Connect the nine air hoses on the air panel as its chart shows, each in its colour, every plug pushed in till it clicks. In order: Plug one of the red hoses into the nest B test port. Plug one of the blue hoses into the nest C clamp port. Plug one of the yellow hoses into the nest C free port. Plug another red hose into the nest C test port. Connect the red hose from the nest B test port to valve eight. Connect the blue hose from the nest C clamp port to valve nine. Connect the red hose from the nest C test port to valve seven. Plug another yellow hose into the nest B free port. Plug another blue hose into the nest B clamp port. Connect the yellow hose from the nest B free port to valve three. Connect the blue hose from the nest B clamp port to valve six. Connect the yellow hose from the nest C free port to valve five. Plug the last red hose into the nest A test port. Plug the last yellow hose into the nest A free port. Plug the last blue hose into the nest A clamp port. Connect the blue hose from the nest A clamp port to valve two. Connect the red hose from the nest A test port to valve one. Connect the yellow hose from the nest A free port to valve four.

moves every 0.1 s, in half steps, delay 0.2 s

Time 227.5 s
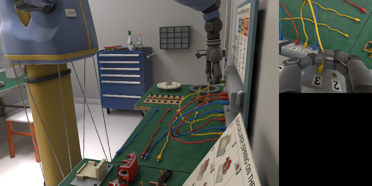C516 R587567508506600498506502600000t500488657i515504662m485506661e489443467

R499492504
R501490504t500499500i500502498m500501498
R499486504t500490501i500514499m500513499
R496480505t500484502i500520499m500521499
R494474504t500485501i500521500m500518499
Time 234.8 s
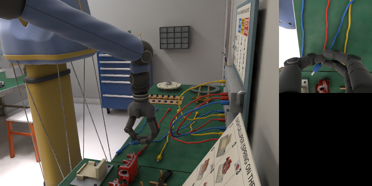C516 R499609453500600500594500465000t500488658i515501659m485503660e415472410

Rt500504498
hold
hold
Rt500503499
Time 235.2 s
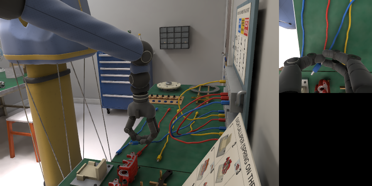C516 R499609453500600500594500465000t500488657i515501659m485502660e415472410

hold
R495490507500494500500
R491480514498484499500t500501500i500503500m500503500
R490462526497470501500
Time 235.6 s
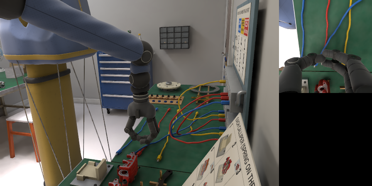C516 R499609454500600500594500466000t500489657i515501659m485501659e415472409

R493440542497452501500
R509422550497438503500e533454508
R529418549496430505500t500499500i500501500m500501500e554448515
R551420546496428505500e568446523
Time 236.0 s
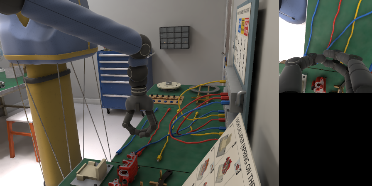C516 R498600460500600498600500493000t500490657i515504659m485504659e417465410

R563422542496428505500e570448525
R568420540496430505500t500501499i500499499m500499499e575446534
R573422539498430506500t500503499i500498499m500498499e575448538
R578424537498430506500t500503499m500498499e576448543
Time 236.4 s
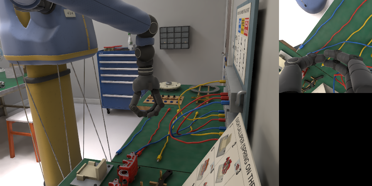C516 R509583469499600495589503545000t500489657i515505659m485505659e432453416

R583428535498430506500e580444550
R589436530497430508500t500498501i500501501m500501501e589422564
R595448526497428508500e589426571
R603462516498428506500e585454571
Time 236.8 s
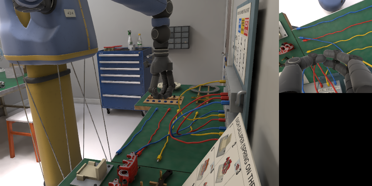C516 R526568476498600493555507583000t500490657i515504659m485504659e449439427

R609484504498430506500t500501500m500500499e581480570
R609506488498432506500t500503499i500499499m500498499e579498569
R603520480498434506500t500503499i500498499m500498499e575512568
R582524479499444504500t500502499m500498499e559524554
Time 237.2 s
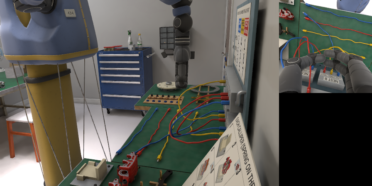C516 R549562478496600491505509599000t500489658i515505659m485505659e467431442

R552520485497462501500t500499500i500501500m500501500e537528533
R529512489498480499500e523524519
R520506492498492499500t500499500e516518514
R516502497i500499500
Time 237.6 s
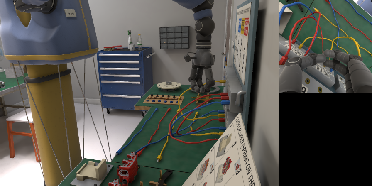C516 R565567474495599489470509595000t500490657i515505659m485504659e476435451

R508502501t500502499i500498499m500498499
hold
hold
Rt500501500m500499500
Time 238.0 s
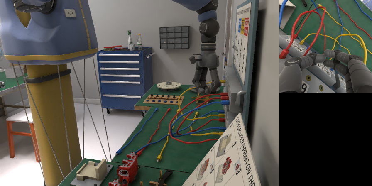C516 R568568473496599489468509594000t500490657i515504659m485504659e477436452

Rt500499501i500501501m500501501
hold
R494494506499506497500t500497501i500503501m500503501
R483490513499514497500t500491501i500511501m500511501
